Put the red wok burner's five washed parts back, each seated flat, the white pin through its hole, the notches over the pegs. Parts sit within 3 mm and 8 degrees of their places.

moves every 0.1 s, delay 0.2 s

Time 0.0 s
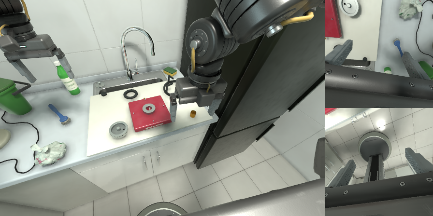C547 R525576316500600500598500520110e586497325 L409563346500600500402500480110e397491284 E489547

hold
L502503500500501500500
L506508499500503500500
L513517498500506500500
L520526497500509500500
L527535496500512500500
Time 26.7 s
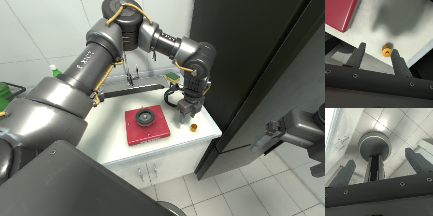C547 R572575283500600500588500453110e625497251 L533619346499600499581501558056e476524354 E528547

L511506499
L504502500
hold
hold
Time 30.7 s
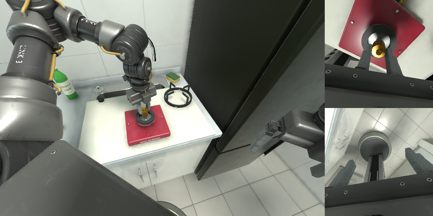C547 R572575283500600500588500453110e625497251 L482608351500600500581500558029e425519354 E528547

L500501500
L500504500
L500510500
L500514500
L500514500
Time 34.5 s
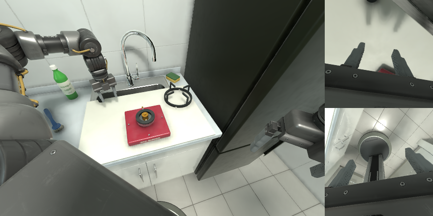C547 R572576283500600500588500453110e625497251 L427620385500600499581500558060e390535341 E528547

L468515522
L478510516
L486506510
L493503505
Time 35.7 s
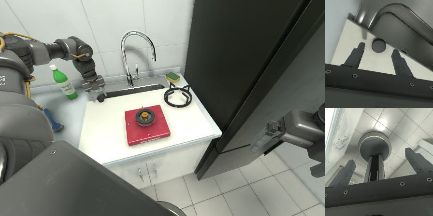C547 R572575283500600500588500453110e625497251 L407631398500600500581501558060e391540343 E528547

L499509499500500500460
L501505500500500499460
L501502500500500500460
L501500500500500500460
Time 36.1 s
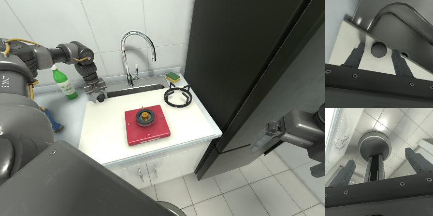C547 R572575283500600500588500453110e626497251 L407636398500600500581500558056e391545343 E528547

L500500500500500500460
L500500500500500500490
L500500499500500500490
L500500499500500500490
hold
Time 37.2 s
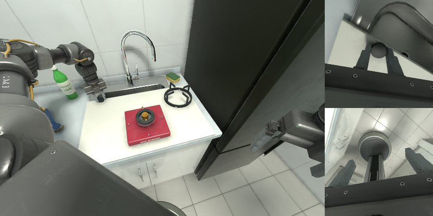C547 R572575283500600500588500453110e625497251 L407635398500600499581500558033e390545344 E528547

L525478484
L534477478
L539478475500500500500
L541480473
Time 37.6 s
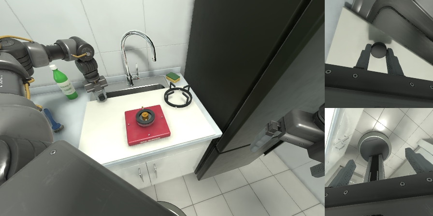C547 R572575283500600500588500453110e625497251 L415627393500600500581500558033e388541341 E528547

L542482473e508483503
L544482472e512480505
L544482472e515481507
L544484472e518480508
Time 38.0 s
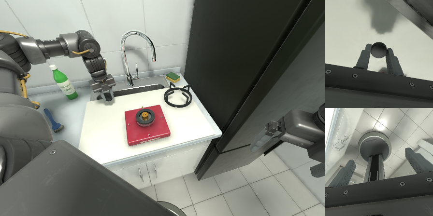C547 R572575283500600500588500453110e625497251 L430620384500600501581500558033e389538341 E528547

L544485472e522478509
L544486471e525480510
L544487471e527484511
L545488472e531484512
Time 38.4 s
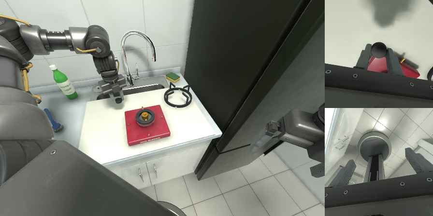C547 R572575283500600500588500453110e625497251 L450613371499600501581500558033e399528346 E528547

L546491472e535485513
L545494472e538486512
L541497473e537488511
L535499477
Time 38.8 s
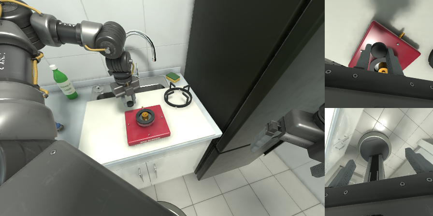C547 R572575283500600500588500453110e625497251 L466609361500600501581500558033e409523349 E528547

L525500484
L515502490
L507501495
hold
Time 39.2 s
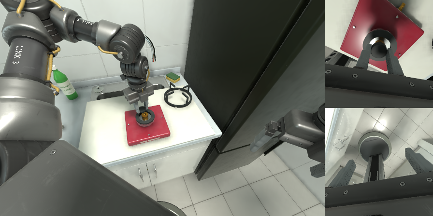C547 R572576283500600500588500453110e625497251 L481608351500600500581500558033e424519354 E528547

hold
hold
L500501500
L500503500
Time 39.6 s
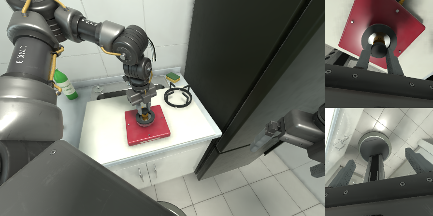C547 R572576283500600500588500453110e625497251 L482608350500600500581500558033e425519354 E528547

L500507500
L500509500
L500509500
L500508500
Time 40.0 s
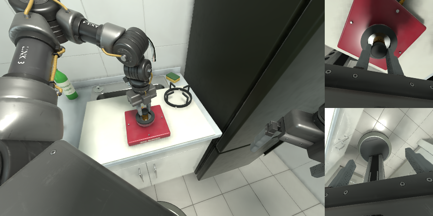C547 R572576283500600500588500453110e625497251 L482610351500600500581500558033e425520354 E528547

L500505500
L500503500
hold
hold
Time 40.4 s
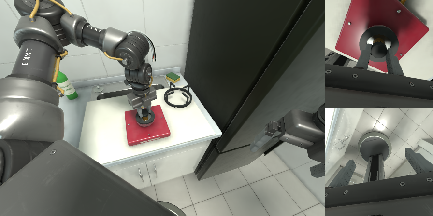C547 R572576283500600500588500453110e625497251 L482613351500600500581500558033e425522355 E528547

L500500500500500500527
hold
hold
hold
hold
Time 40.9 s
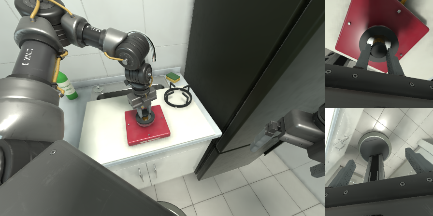C547 R572576283500600500588500453110e625497251 L482613351500600500581500558048e425522355 E528547

hold
L500499499
L500496499
L501492501
L504487506
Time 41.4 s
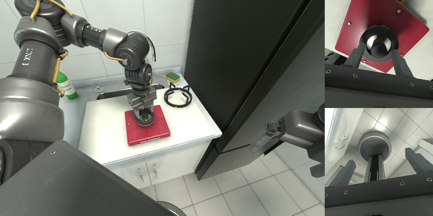C547 R572576283500600500588500453110e625497251 L482613351500600500581500558060e425522355 E528547

L509484513500500500520
L516484523e515488498
L523487531500501501500
L528492538
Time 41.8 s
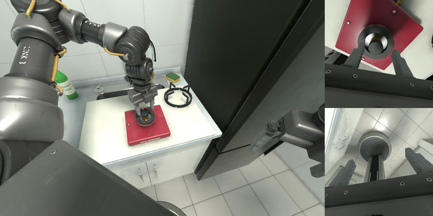C547 R572576283500600500588500453110e626497251 L484608354500600500581500558060e428518354 E528547

L530498542500501500500
L530504544
L530508543501501500500
L530512543501502500500e543509504
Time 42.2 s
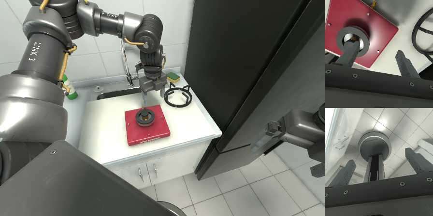C547 R572575283500600500588500453110e625497251 L494605368499600499582501557080e437517356 E528547

L529514542e544511502
L527515538e542513500
L523515532
L516511523501501499500
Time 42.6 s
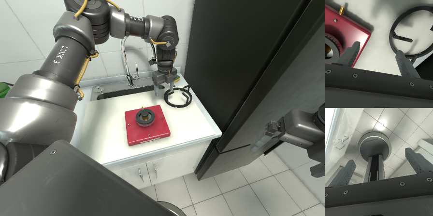C547 R572576283500600500588500453110e625497251 L506609385499600499583501555080e455522357 E528547

L510507515
L504503507
L501501502501500500500
L500500500
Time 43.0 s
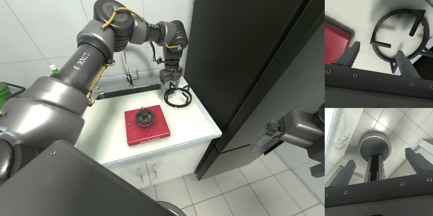C547 R572576283500600500588500453110e625497251 L514614396500600499584500555080e468527357 E528547

hold
hold
L500502500
L500505500
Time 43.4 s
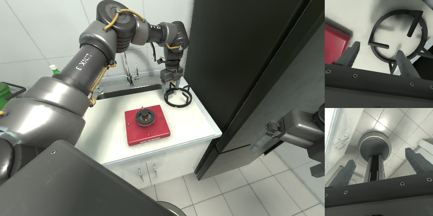C547 R572576283500600500588500453110e625497251 L514614396500600500584500555080e468527357 E528547

L500511500
L500515500
L499518500
L499518500
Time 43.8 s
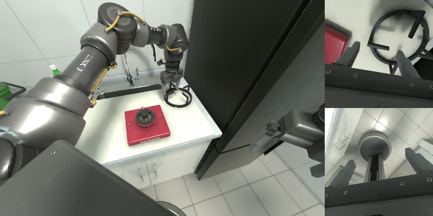C547 R572576283500600500588500453110e625497251 L514618396500600500584500555080e469530358 E528547

L500515499
L501510499500500500460
L501505500500500500460
L500503500500500500460
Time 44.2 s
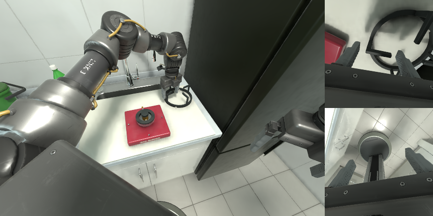C547 R572576283500600500588500453110e625497251 L514624396500600500584500555080e469533358 E528547

L499501500500500500460
L499500500500500500460
L500500500500500500490
L500500500500500500490
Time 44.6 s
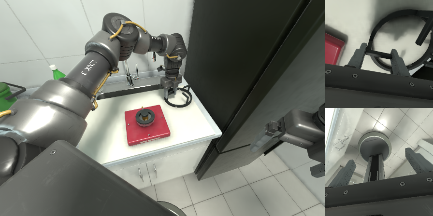C547 R572576283500600500588500453110e625497251 L514625396500600500584500555052e469534359 E528547

L500500500500500500490
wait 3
L499496499
L499491498500499500500
L496483494500498500500
L493475488501496499500
L486466479501494499500
L482464472501493498500
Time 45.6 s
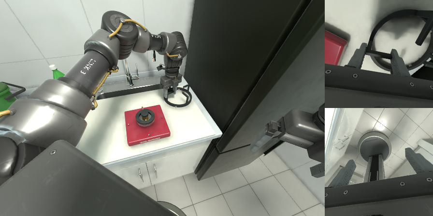C547 R572576283500600500588500453110e625497250 L512621394498600499583502556052e466530358 E528547

L478465467501492498500
L476469465500492499500e460477495
L475470463500491499500e463471490
L476472462500491499500e464472488
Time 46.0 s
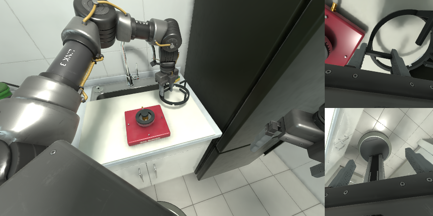C547 R572576283500600500588500453110e625497250 L505608383499600500576500565052e450521357 E528547

L475473460500491499500e464477488
L473476459500491499500e466476485
L472482459500491499500e466480485
L471488457500491499500e466487486
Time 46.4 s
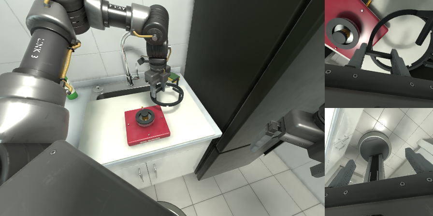C547 R572576283500600500588500453110e625497251 L495598368499600500567501574052e436510352 E528547

L472495456500491499500e468496490
L472499457500491499500e470499490
L474501460500492499500e473500491
L478502466500493500500e480501493
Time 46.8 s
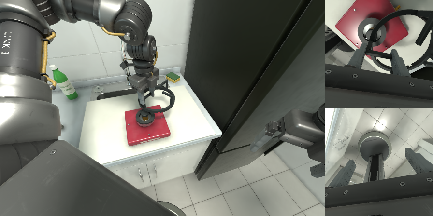C547 R572576283500600500588500453110e625497251 L485594353500600500558500581052e426507348 E528547

L484502475500495500500e486502496
L490501484e490501497
L496499493501499499500e495499497
Le499498498
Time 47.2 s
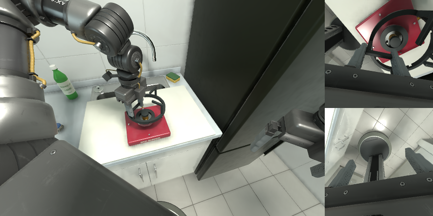C547 R572575283500600500588500453110e626497251 L475595338499600499549501587052e417508346 E528547

hold
hold
hold
L501501499
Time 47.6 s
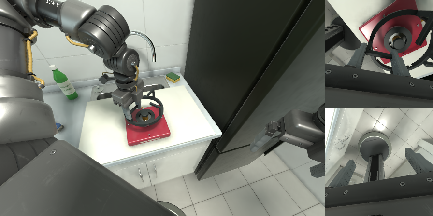C547 R572576283500600500588500453110e625497251 L474596337499600499549501587052e416507345 E528547

L501505499
L501512499502500499500
L500519500
L500524500
L500527500
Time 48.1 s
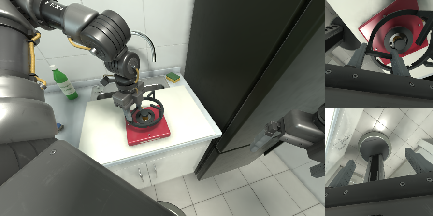C547 R572576283500600500588500453110e625497251 L474600337500600500549500587052e418511348 E528547

L500524500e508514508
L500520499e506513507
L500515499e505510505
L500510499e505507503
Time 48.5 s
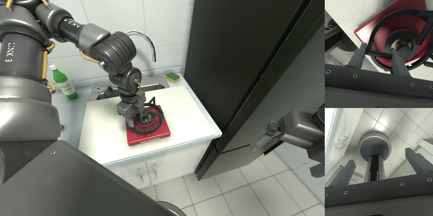C547 R572576283500600500588500453110e625497250 L474611337500600500549500587052e421517352 E528547

L500505500
L500502500
hold
hold
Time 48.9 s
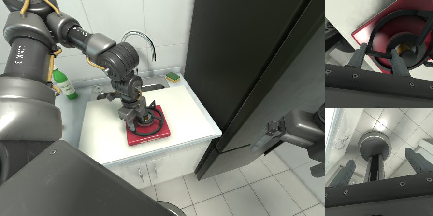C547 R572575283500600500588500453110e625497250 L474615337500600500549500587052e422520353 E528547

hold
L500502500500500500510
hold
hold
hold
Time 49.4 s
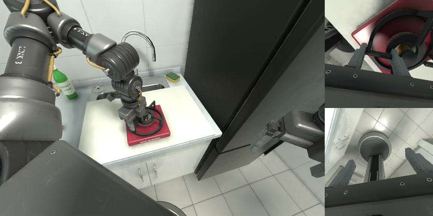C547 R572576283500600500588500453110e625497251 L474615337500600500549500587052e422520353 E528547

L500499500
L500496500
L500491500
L499484500
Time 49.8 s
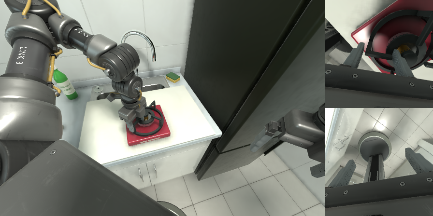C547 R572576283500600500588500453110e625497251 L474616337500600500549500587062e422520353 E528547

L496477501
L490470504
L483465506500500500540
L476463509500500500540e463486477
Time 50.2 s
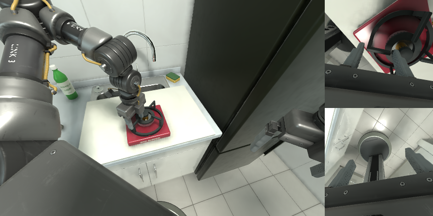C547 R572576283500600500588500453110e625497251 L474610337500600500549500587062e420516351 E528547

L471465512500500500540e462485473
L471469512500500500532e466486472
L475474510e472492477
L481481508
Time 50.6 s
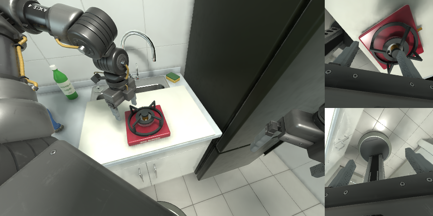C547 R572576283500600500588500453110e625497251 L465595341500600500549500587092e405511342 E528547

L488488505
L494495503
hold
hold
